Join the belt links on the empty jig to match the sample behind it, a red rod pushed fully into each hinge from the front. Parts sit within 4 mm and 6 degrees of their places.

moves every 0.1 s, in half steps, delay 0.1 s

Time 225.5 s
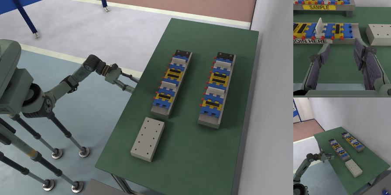C555 R461732435585541467464499407054e349771476

done
